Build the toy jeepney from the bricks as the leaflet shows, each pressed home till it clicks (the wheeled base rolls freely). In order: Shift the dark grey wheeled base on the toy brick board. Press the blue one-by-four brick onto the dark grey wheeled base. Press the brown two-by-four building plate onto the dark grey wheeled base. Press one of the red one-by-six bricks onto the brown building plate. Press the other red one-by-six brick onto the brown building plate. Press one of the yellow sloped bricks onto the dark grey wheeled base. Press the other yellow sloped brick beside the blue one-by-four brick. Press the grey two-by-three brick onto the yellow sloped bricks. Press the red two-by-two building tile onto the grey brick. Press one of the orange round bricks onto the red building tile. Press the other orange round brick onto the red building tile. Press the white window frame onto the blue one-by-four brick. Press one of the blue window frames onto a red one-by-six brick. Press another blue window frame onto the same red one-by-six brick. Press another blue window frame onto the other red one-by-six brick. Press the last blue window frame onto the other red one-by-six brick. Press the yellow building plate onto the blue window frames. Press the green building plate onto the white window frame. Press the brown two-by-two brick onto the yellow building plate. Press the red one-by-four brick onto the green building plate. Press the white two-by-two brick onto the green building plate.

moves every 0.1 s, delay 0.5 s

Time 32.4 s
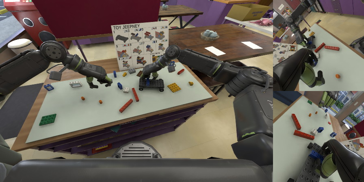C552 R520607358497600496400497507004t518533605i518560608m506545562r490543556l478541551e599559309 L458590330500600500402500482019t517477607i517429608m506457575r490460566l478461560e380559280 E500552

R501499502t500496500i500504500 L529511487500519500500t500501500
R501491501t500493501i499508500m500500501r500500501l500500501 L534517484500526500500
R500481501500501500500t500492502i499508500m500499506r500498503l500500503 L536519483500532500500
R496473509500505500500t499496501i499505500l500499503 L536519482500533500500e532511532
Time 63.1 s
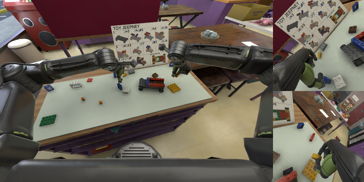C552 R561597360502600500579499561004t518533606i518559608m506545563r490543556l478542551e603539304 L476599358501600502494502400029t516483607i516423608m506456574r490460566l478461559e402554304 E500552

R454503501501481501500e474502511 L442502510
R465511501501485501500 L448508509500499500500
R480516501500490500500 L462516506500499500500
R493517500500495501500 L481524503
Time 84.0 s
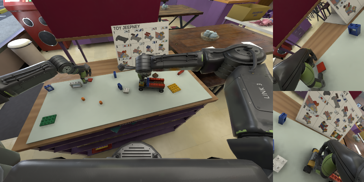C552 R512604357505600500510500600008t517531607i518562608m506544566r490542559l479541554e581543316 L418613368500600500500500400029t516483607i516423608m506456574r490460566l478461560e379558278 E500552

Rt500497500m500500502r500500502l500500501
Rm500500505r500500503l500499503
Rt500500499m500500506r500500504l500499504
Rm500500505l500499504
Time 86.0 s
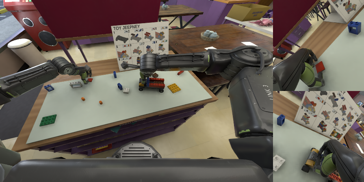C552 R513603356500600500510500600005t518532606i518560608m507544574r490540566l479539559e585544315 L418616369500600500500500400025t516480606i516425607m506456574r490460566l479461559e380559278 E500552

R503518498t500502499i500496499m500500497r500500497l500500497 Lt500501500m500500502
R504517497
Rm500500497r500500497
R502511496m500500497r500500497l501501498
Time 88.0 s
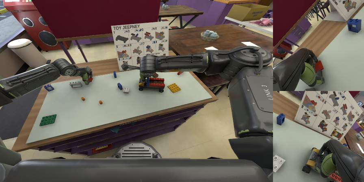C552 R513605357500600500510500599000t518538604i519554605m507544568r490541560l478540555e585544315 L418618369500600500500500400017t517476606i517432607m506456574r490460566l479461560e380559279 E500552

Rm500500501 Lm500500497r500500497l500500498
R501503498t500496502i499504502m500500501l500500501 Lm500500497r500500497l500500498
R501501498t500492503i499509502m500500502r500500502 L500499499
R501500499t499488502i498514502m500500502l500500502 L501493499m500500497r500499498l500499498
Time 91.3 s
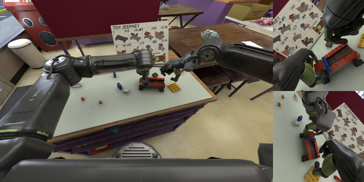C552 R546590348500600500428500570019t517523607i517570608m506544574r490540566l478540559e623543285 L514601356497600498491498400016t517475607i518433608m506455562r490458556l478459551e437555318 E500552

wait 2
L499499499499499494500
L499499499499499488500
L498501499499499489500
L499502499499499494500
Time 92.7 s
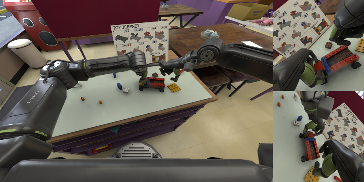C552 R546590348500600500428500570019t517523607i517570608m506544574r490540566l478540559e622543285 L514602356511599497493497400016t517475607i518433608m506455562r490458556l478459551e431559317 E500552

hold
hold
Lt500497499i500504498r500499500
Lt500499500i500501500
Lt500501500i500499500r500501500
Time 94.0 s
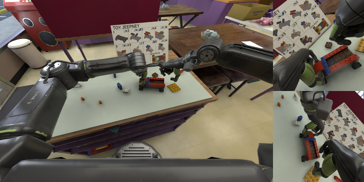C552 R546590348500600500428500570019t517523607i517570608m506544574r490540566l478540559e622543285 L514603357512599497493497400021t517478607i517429608m506455563r490459556l478459551e431560316 E500552

L500492499503501508500m500501504r500500502l500500502
L499496499m500500502
Lr500500501
Ll501500501
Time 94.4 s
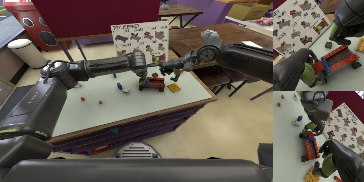C552 R546590348500600500428500570019t517523607i517570608m506544574r490540566l478540559e623543285 L514603357510599497493497400021t517478607i517429608m506456569r490460562l479460556e431560316 E500552

Lt501494500i501506500
L499500499t500493500i500502500
Lt500496499i501503499m500500499r500500499l500500499
L498501499t500493500i501505500m500500501r500500501l500501501
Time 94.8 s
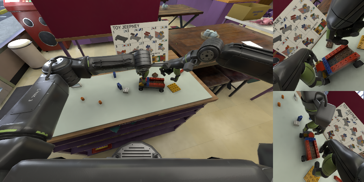C552 R546590348500600500428500570019t517523607i517570608m506544574r490540566l478540559e622543285 L513600357500600500491500400021t517478607i517429608m506456574r490460565l478460558e435556318 E500552

Lm500500501
Lt500499500i500505500m500500501r500500501l500500501
L500500499t500500499i500504500
L500501499t500500499
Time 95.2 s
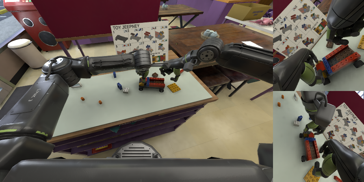C552 R546590348500600500428500570019t517523607i517570608m506544574r490540566l478540559e622543285 L513600357500600500492500400014t517473607i517432608m506456574r490460566l479460559e435556318 E500552

L499503499t500498500
L498507499t500499500i500503499m500500499r500500499e501500500
L498510499t500499500i500500499m499500500
L498512498i500502500m500500499l500500499
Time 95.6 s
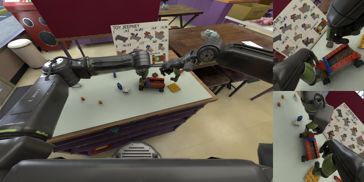C552 R546590348500600500428500570019t517523607i517570608m506544574r490540566l478540559e622543285 L513601357500600500492500400007t517469607i518437608m506456575r490460567l479461560e435556317 E500552

L498512498t501497499i501503499m500500497r500500497l500500497
L497510498l501500497
Lm500500497r500500497
L499505497m500500497r500500497l501499498
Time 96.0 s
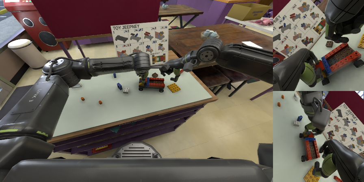C552 R546591348500600500428500570019t517523607i517570608m506544574r490540566l478540559e622543285 L513603357500600500492500400004t517467606i518440607m506456574r490460566l479461560e435557318 E500552

L500500497i499501502m500500497r500500497l500500498
Lt500501501i499500502m500500497r500500497l500500498
L500500497t500501501m500500497r500499498l500500498
Lt500503502i499496503m500500506r499499505l500501505
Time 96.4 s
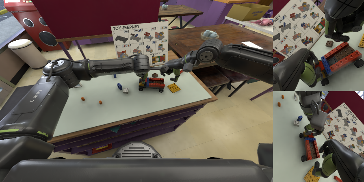C552 R546591348500600500428500570019t517523607i517570608m506544574r490540566l478540559e622543285 L513604358501600501492501400000t518464603i519442604m506456571r490460563l479461557e434558318 E500552

Li499496503r499499505
Li499495503
Lr500500502
L499499500500500500500i499496503
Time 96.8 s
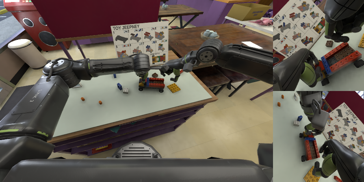C552 R546591348500600500428500570019t517523607i517570608m506544574r490540566l478540559e622543285 L513604357501600500492500400000t518464604i519443605m506456568r490460560l479460555e434557317 E500552

Lt499501501i499496503
hold
L499500499
Li499497502
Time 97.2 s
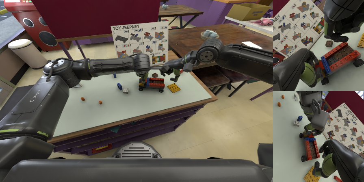C552 R546591348500600500428500570019t517523607i517570608m506544574r490540566l478540559e622543285 L513604357501600500492500400003t518466606i518440607m506456574r490459565l479461560e435557318 E500552

Rt500498500i500502500 Lt501502500i499494502
R499498499 L498494499t500508499i498486501
R499497499 L497485499500501500500t500508500i498484501
R495494498 L485480498500504500500t499507500i499492499
R490491496 L468482496500507500500i500501498
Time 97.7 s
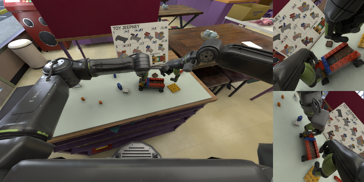C552 R546591348500600500428500570019t517523607i517570608m506544574r490540566l478540559e622543285 L513603357501600500492500400004t517467607i518439608m506456574r490459566l479461560e435557318 E500552

R477494493500498500500 L452486495500509500500i501505499
R463500490500497500500 L442490493500512500500e438495477
R452506487500496500500 L438492493500514500500
R445508485501495500500e472494530 L437492493499515500500
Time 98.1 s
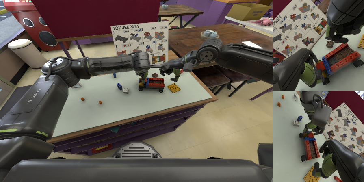C552 R546591348500600500428500570021t517522607i517572608m506544574r490540566l478540559e622543285 L513601357501600500491500400017t517473606i516427609m506456574r490459566l479461560e434556317 E500552

R441509484501494500500 L437492493499516500500
R440510483500494500500 L437493493500517500500
R440510482500493500500 L437493493500517500500
R441510483500493501500e453501529 L437492493500516500500
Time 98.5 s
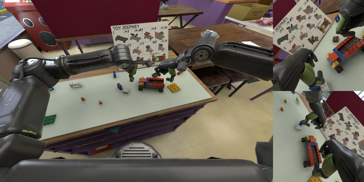C552 R537589346500600500427500568022t516521607i517572608m506544574r490540566l478540559e619541290 L494595355500600501477501403019t517477607i517429608m506456574r490459566l479461560e413553311 E500552

R441510483500493501500e449502526 L440493493500514500500
R441510483501493500500e446504523 L445493494500513500500
R441509483501493501500e446505518 L453495495500510500500
R442509483500493501500 L461497495500508501500
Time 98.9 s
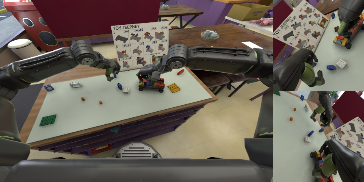C552 R509594338501600500420500561022t516521607i517572608m506544574r490540566l478540559e599540307 L463592351500600500452500412019t517477607i517429608m506456574r490459566l479461560e385553287 E500552

R445510484500494501500 L474502496500505501500
R449508485500495501500 L486506498500503501500
R458509487501496501500 L495507498
R466511490501497501500
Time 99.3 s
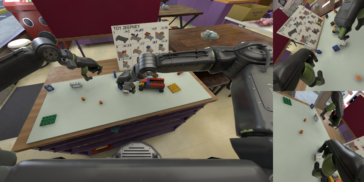C552 R482599331501600500414501551022t516521607i517572608m506544574r490540566l478540559e576542317 L438589348501600500435501424019t516477607i517429608m506456574r490459566l479461560e375553270 E500552

R479512493500498501500e479520500 L502499499500500500500
R492513496e490527499
R500510499e498520500
R501504500 Le500501501
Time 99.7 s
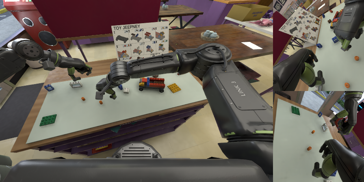C552 R459604324501600500410501543022t516521607i517572608m506544574r490540566l478540559e554546320 L427591347500600500430500429019t516477607i517429608m506456574r490459566l479461560e374553266 E500552

hold
hold
hold
hold
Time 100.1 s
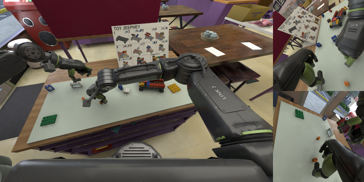C552 R451610322500600500409500541022t516521607i517572608m506544574r490540566l478540559e549554319 L428592347500600500430500429019t516477607i517429608m506456574r490459566l479461560e374554266 E500552

R502499500
R503499500 L502499499
hold
hold
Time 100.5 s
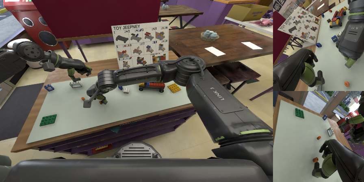C552 R451610322500600500409500541022t516521607i517572608m506544574r490540566l478540559e549554319 L428591347500600500430500429019t516477607i517429608m506456574r490459566l479461560e374553266 E500552

hold
R502504501t501509500i501491500e501507500
R503509502t500505500i500498499e500516499
R502510502t500504499i500496499m500500498r500500499l501500499e499518498
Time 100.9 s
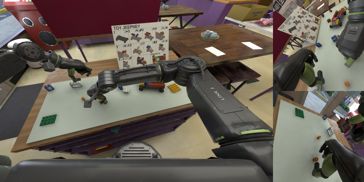C552 R451610322500600500409500541022t516521607i517572608m506544574r490540566l478540559e549555319 L428591347500600500430500429019t516477607i517429608m506456574r490459566l479461560e374553266 E500552

R501507501t501506500i501495500m500500499r500500501l501499501e498514498 L502498500
R501505499t501506500i501496501m500500501e500511499
R501501499t500502500i500495500m500500501r500500501l500500501e499510499
R500499499t500500499i500496500e497510498
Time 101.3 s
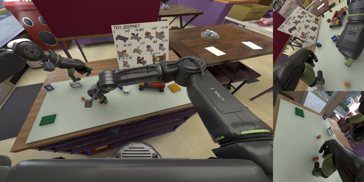C552 R452612323500600500409500541014t517527607i517567608m506544574r490540566l478540559e550557319 L428591347500600500430500429019t516477607i517429608m506456574r490459566l479461560e374553266 E500552

Rt500500499i500497500e497509498
Rt500502500
Rt500501500i500497499r500500499l500500499
Rt501503499i501495498m500500497r500500497l500500498
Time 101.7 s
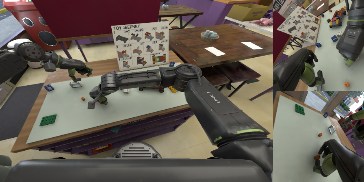C552 R452615323500600500409500541007t518532607i518564608m506543574r490540567l479539560e550563319 L428591347500600500430500429019t516477607i517429608m506456574r490459566l479461560e374553266 E500552

Rt500505498i501494497l501500497
R501498499m500500497r500500497
R502490499500499500500t500504498m500500497r500500497l501501497
R504482501t501506498i501494498m500500497r500500497
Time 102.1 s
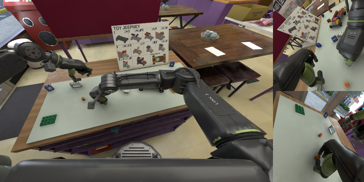C552 R451615323500600500409500541005t517532606i518561608m506543574r490540567l479539560e550566318 L428592347500600500430500429019t516477607i517429608m506456574r490459566l479461560e374553266 E500552

R515480507500498500500m500500497r500500497l500500498
R528481514500496500500m500500497r500500497l500500498
R541484521500494501500
R548487526500492501500m500500497r500501497l500501498
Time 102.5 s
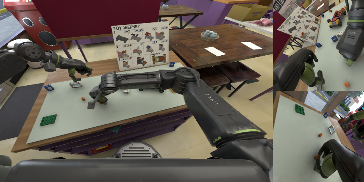C552 R452614323500600500409500541003t517533606i518559607m506544570r490540563l479540556e550565318 L428592347500600500430500429019t516477607i517429608m506456574r490459566l479461560e374553266 E500552

R552488528500491501500
R552488528500490501500
R552489527500490501500m500501498r499501499l500501498
R551489527499491501500
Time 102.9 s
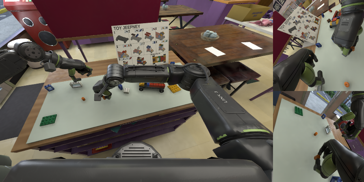C552 R463606329499600500407499535003t518533606i518559608m506544567r490540559l479540554e562561319 L428591347500600500430500429019t516477607i517429608m506456574r490459566l479461560e374553266 E500552

R548489526499492500500
R544490523500492500500r500502499e519497493
R536493519500494500500e516497493
R530496515500496500500
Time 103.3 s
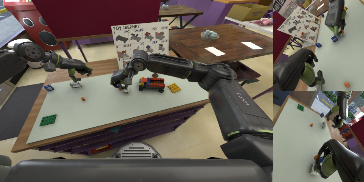C552 R485601342497600501402497522003t518533606i518559608m506544564r490541557l479541552e581561316 L428591347500600500430500429019t516477607i517429608m506456574r490459566l479461560e374553266 E500552

R519502510
R510508505500499500500
R504506501
hold
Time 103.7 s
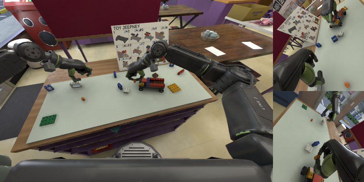C552 R503597352496600500401496511004t518533606i518559608m506545563r490543556l478542551e591560312 L428591347500600500430500429019t516477607i517429608m506456574r490459566l479461560e374553266 E500552

hold
R501499499
hold
R501500500
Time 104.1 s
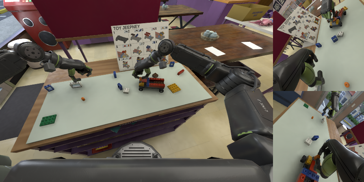C552 R509599356496600499400496509004t518533606i518559608m506545563r490543556l478542551e593562311 L428592347500600500430500429019t516477607i517429608m506456574r490459566l479461560e374553266 E500552

R500502501499500500500
R500503501
R500502501
R501501500
R501502499
hold
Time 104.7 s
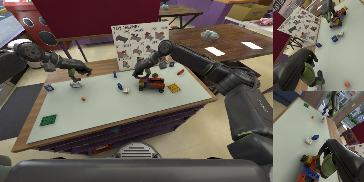C552 R509600356496600499400496509004t518533606i518559608m506545563r490543556l478542551e593562311 L428592347500600500430500429019t516477607i517429608m506456574r490459566l479461560e374553266 E500552

hold
hold
R501500499
R501501499
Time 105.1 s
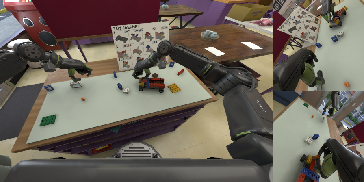C552 R509601356496600499400496509004t518533606i518559608m506545563r490543556l478542551e592563311 L428592347500600500430500429019t516477607i517429608m506456574r490459566l479461560e374553266 E500552

hold
hold
R501502499
R501503499501500501500
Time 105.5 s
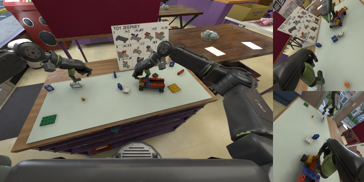C552 R509601356496600499400496509004t518533606i518559608m506545563r490543556l478542551e592563311 L428592347500600500430500429019t516477607i517429608m506456574r490459566l479461560e374553266 E500552

R502504498
R502503498501500501500
R501502499
hold
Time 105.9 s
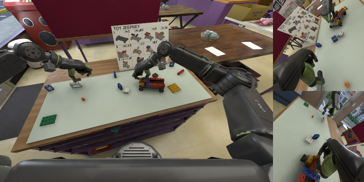C552 R509602356496600499400496509003t518533606i518559608m506545563r490543556l478542551e592563311 L428592347500600500430500429019t516477607i517429608m506456574r490459566l479461560e374553266 E500552

hold
hold
hold
R501501499t500503499i500496499 L499499494500502500500t500502500i500498500
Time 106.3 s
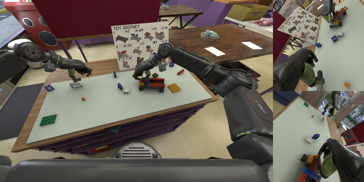C552 R509602356495600500401495509003t518533606i518559608m506545563r490543556l478542551e593564311 L428592347500600500430500429019t516477607i517429608m506456574r490459566l479461560e374553266 E500552

R501500499t500501500i500499500 L498501488500505500500
Rt500498500i500502500 L496509482500513500500
R501498499t500495502i500504500 L495517477500522500500
R503490501500501500500t499490500i499510499m500499502r500499502l500499501 L494522474500529500500
